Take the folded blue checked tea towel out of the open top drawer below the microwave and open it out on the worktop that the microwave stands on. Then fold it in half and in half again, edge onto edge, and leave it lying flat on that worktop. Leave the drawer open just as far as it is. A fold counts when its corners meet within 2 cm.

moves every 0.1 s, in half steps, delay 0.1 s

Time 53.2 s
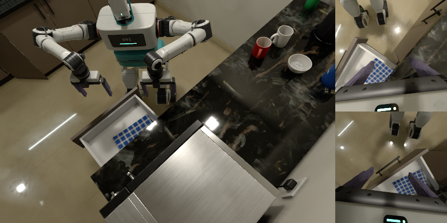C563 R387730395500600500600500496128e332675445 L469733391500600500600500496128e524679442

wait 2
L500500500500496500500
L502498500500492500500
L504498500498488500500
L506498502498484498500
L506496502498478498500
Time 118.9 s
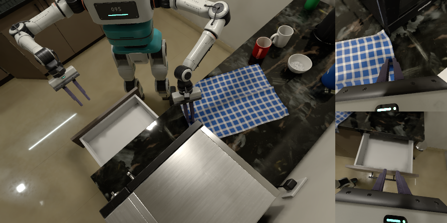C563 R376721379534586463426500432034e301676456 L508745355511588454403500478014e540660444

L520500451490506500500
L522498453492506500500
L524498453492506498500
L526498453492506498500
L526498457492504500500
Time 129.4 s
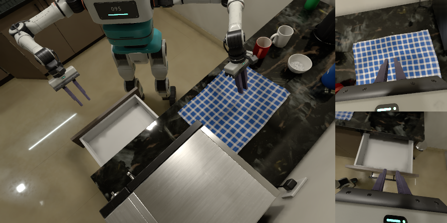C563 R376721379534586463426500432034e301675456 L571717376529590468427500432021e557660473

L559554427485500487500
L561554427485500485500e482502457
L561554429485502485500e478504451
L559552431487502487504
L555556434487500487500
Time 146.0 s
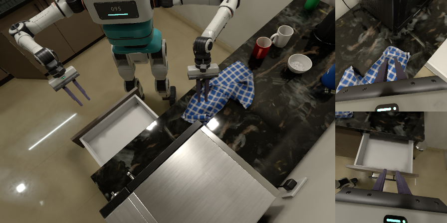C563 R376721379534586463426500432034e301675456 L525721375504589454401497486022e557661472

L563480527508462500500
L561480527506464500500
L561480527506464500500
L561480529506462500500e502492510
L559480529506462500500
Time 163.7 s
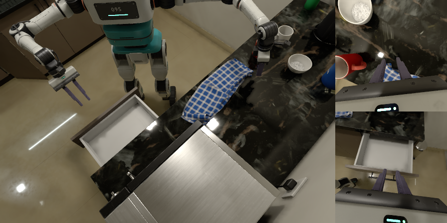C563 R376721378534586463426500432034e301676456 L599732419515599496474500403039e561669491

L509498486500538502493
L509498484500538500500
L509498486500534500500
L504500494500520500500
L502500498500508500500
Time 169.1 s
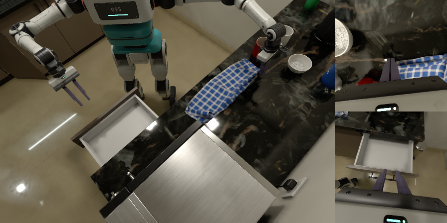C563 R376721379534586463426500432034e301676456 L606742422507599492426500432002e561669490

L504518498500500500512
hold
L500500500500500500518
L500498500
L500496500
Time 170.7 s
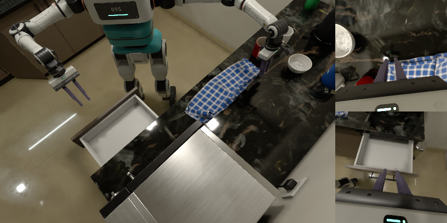C563 R376721379534586463426500432034e301676456 L601731415508599491426500433022e561669487

L421488428496506498500
L419496428494506498500
L419496428494506496504
Re498500500 L417494426494508496500e490498456
L417494426494508498500
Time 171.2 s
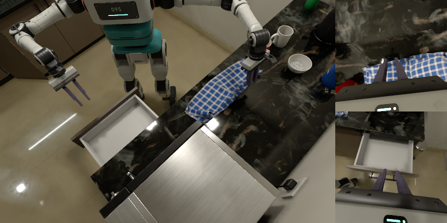C563 R376721379534586463426500432034e301676456 L579728395511598486422500438026e559670477

L419494426494506498500
L419496428494506496503
L419496426494506496500
L417494426494508498500
L419494426494508498500
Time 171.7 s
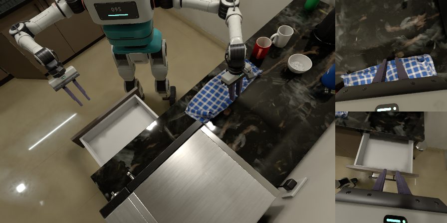C563 R376721379534586463426500432034e301676456 L557726375514597480418500443029e553670461

L425494433494506496500
L454496460
L487498487
hold
hold
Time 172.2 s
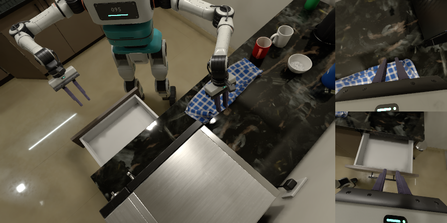C563 R376721379534586463426500432034e301676456 L544725363515596477416500446029e548671452

L488510497500500500505
L476520493500500500509
L472524491
L472522491500500500513
L472522493e492500490
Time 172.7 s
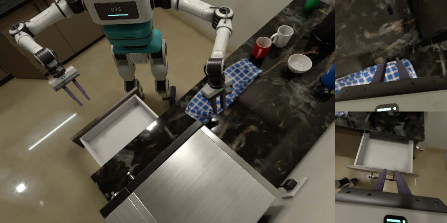C563 R376721379534586463426500432034e301676456 L540729362515596477416500446038e547672450

L474520493
L486510495
L496504498
hold
L500500500
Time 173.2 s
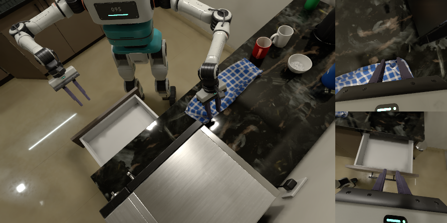C563 R376721379534586463426500432034e301676456 L535733360515596477416500446042e545672448

L500500500498504500500
L502500500494516500500
L502498500492526500497
L502498500490532498500
L502498500490534498500
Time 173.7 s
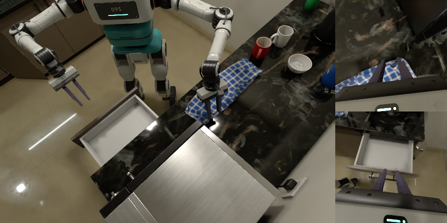C563 R376721379534586463426500432034e301676456 L535732360511594469408499462039e549673453

L502498500490534500500
L500498500488534499496
L500500500488534497500
L500500500490534498500
L500500500490534498500
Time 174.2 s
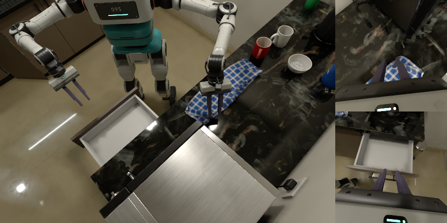C563 R376721379534586463426500432034e301676456 L535732360501590457400498494035e553673462

L500498500490532500497
L500498500490532500500
L500500500490534500500
L500502500488534501500
L502504502488534505500
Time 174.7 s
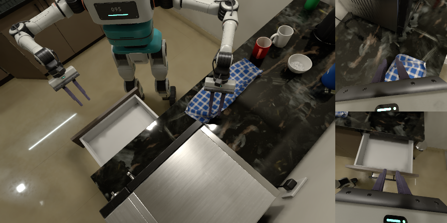C563 R376721379534586463426500432034e301676456 L535732360486586450404500526032e556674468

L502504504490534508500
L502504502490532508496
L502504502488532507500
L502504502488534507495
L502506502488534505500
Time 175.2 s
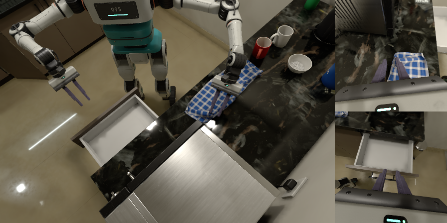C563 R376721379534586463426500432034e301676456 L536733361464578449417498555031e557676470

L500506502488534505500
L502506504488532505500
L502504504490530506500
L500502502494520504500
hold
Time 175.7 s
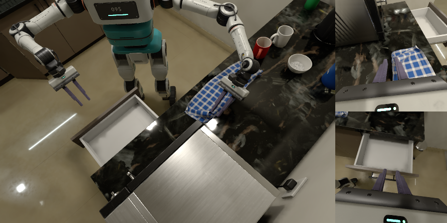C563 R376721379534586463426500432034e301676456 L536734362446571454435500576027e554679465

hold
hold
R548500500494498496500 L511492517504488498500
R598500502488496489500 L521484531506476496500
R616498505487496487500 L526480539506472494500
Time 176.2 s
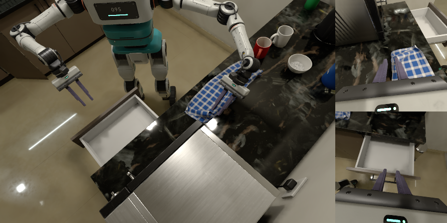C563 R387721379538584460427500431034e303677452 L538733365452573451429500570027e557677472

R614498503487496487497 L524480539506474494500
R612500503487496487500 L522480537508474494500
R612500503487496487500 L524482541508474496503
R614500503487496485500e552522460 L530484547508472496500
R612500505487496485500e556522462 L534488554508472494500
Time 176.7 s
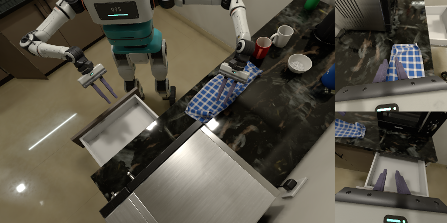C563 R418721380549573452430500429031e317683441 L546727377470578446413500549027e561669488

R606502505489496487500 L535488558508472496500
R600504502488496489500 L537492562508470498500e501480562
R592506502490496490500 L539494564508466498500
R588506504490496490500 L539494566508464500500
R586506504490496490500 L541498570510464500500
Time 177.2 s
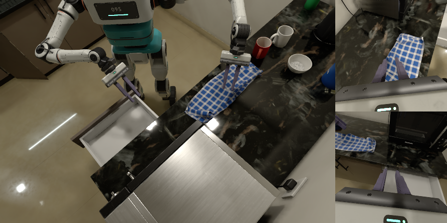C563 R443722381557563448432500426031e331689434 L555725392487583445403500523030e561664502

R586508504492496490500 L545500574510464500500
R584508502492498490500e563524489 L547500576508464500500
R582510502490498492500 L549500578508464500500
R580510502490496492500 L547502578510464502500
R574510501492496490500 L543504574510464500500e480480543
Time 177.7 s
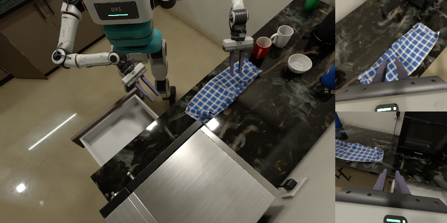C563 R469725381565553445435500424031e352699430 L569725416507587452401499484030e555654522

R568508499492496490500 L539506570510464500500e482486537
R564510497492498492500 L539508568510464500500
R571520489494500494500 L543514576508468502500
R577530481 L546524588508470504500
R573536475e576498505 L544534588508466504500
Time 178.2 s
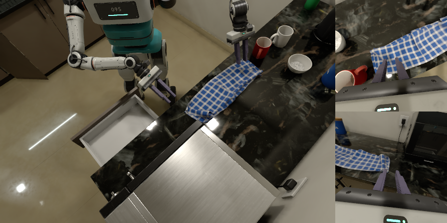C563 R490729379569545443436500423031e370705432 L581728437519591463412499453030e549649533

R559536471e566492505 L537536576508466504500
R533522477e538496506 L520522543506480502500
Re512500503 L507506514
hold
hold
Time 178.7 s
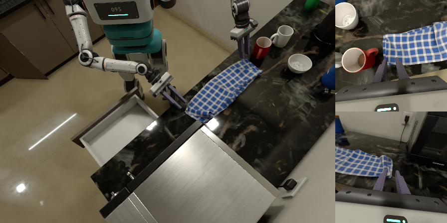C563 R498734375569545443436500423031e379704433 L586733448523593470421500439030e547647535

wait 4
R500500498
hold
hold
hold
Re498488494
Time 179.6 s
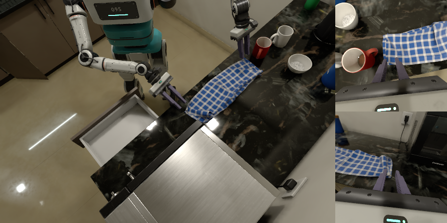C563 R498734375569545443436500423031e379704433 L586733448523593470421500439030e547647535

Re497472486
Re497462482
Re499456482
R502504498e503464488 L502506500
R510512494 L504522500502504498500
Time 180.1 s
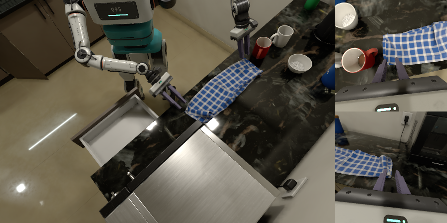C563 R498735375569545443436500423031e379694429 L586734448523593470421500439030e547647535

R517518489 L508536500504506496500
R519520489 L510540498504506494500
R515520489 L508534500504506496500
R512514493 L506522500
R506510494 L502514500
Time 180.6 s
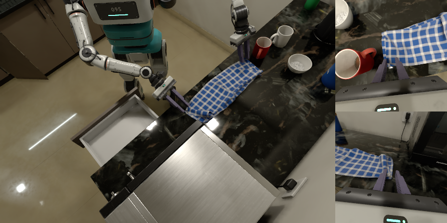C563 R502739372569545443436500423031e385696431 L588743448524593472418505443030e550649531

R504508498 L500512500500500498500
R504508496 L500510500
R506508496 L500510500
R504508496 L500508500500500500497
L500504500500500500496
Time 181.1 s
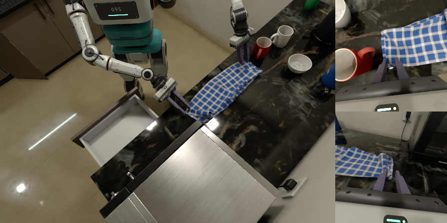C563 R504742371569545443436500423031e387697432 L588746447525593472418505443030e551649530

L500502500500500500490
L500502500
hold
L500502500500500500509
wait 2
R500500500502500500469 L500502500502502500480
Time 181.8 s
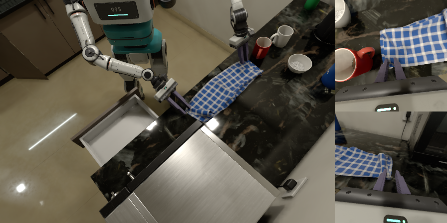C563 R504742371569545443436500423031e387697432 L588746447525593472418505443020e551649530

R500500500502500498500 L500502500502504500500
R500502500500500500500 L500502500500500500500
R500502500498500502500
L502500500500498500500
hold
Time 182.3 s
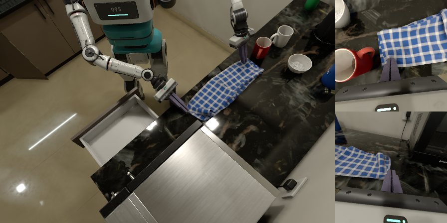C563 R503742371569545443436500423000e387697432 L588746448525593472417505444002e551649530

L500502500
Le500508506
hold
hold
R500498500500500500517
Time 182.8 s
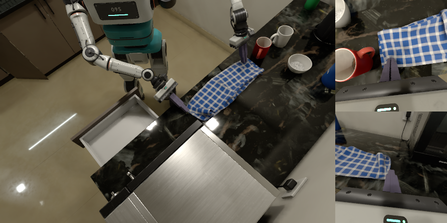C563 R504742371569545443436500423000e387697432 L588746448525593472418505444002e551650531

R500492502
R498486504500500500525
R496484508
R493482514500500500513
R493480516
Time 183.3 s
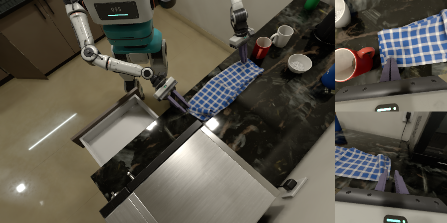C563 R503739372569545443436500423031e385696431 L588746448525593472418505444002e551650531

R493482516e484488491
R495490512
hold
hold
hold
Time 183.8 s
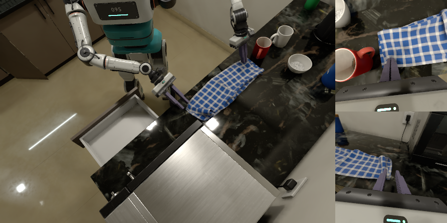C563 R501736375569545443436500423031e383694430 L588746448525593472418505444002e551650531

hold
R502500500
R504500500
hold
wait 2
R510510502494486498500
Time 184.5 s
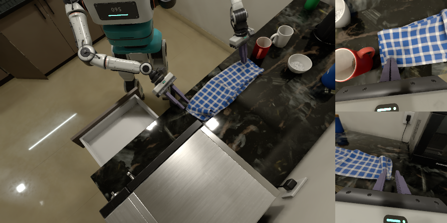C563 R502736375569545443436500423031e383694430 L588746448525593472418505444002e551650531

R520520505490472498500
R520524505488468497500
R520518507488470495500e504500502
R514514505492480498500e506506504
R506512500
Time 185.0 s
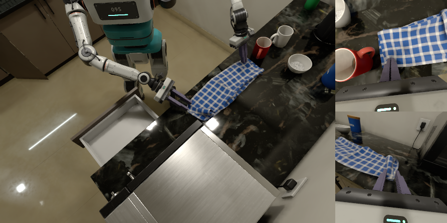C563 R507741376582538458457493410031e384695431 L588746448525593472418505444002e551650531

R504510500
R504510500
R504512500
R504512500
hold
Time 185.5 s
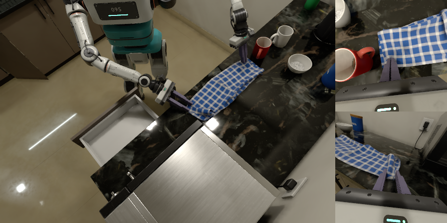C563 R508744376583538459458493410031e386697432 L588746448525593472418505444002e551650531

hold
hold
Re498512506
R498504500502500500490
R498504498502502498490
R500504498502502498490
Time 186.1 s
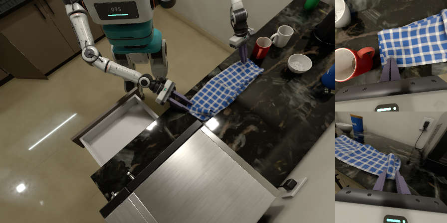C563 R508744376583538459458494410031e385699433 L588746448525593472418505444002e551650531

hold
R500502500498500504490e500504502
R500502498498500504490e500504502
R500502498500500502490
R500502498500500500490
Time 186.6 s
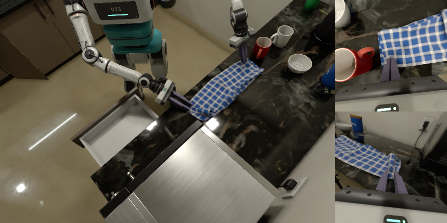C563 R508744376583538458457494410021e385700433 L588746448525593472418505444002e551650531

R498502498498500500493
R498502498500500502494
R500502500500500502494
R500502500500500500494
hold
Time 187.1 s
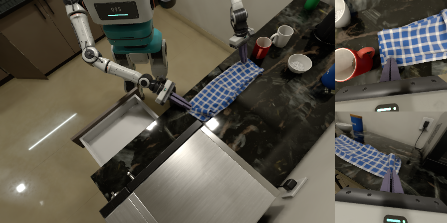C563 R508744376583538458457494410003e385700433 L588746448525593472418505444002e551650531

hold
hold
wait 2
R492484496504502496500 L494484494496500504500
R484464491508504492500 L489464487494500508500
R481442483506506492500 L489442477494504504500
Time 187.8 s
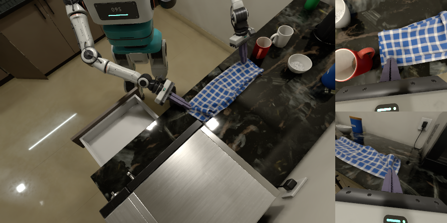C563 R506740375583537458456498410002e382700432 L587742446522593470417501444002e550650532

R479428477502508494500 L490428466494508500500
R479420471500510496500 L492422454494510500500
R481416467498510498500e485464483 L494418448496510498500
R483422467498510500500e489456483 L501422438496510498500
R485428469500508498500 L507430430494510498500
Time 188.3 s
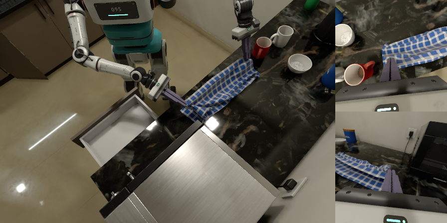C563 R501719368580535451448499415002e377692428 L585720433520591464413500451002e551649529

R489440469500508498495 L511440430492510498500
R491448472498508498500 L513446433490510496500
R493450474496506496500 L515450433490512496500e522524455
R493452476498506496500 L515452433492512496500
R495454474498506498500 L517454431492510496500
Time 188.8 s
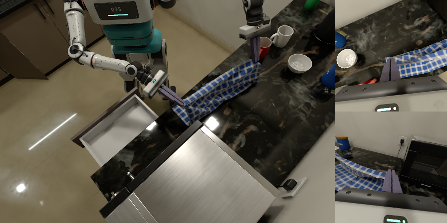C563 R498705361578532446443500418002e376686426 L588706416518588456408499460002e556653519

R495456474498506498500 L517456433492510496500
R495456476498506498500 L519456433490510496500
R495456476498506498500e506468496 L519456431490508496500
R495456476498506498500e508466496 L517454431492508498500
R493456476498506498500e506472498 L517454431492508498500
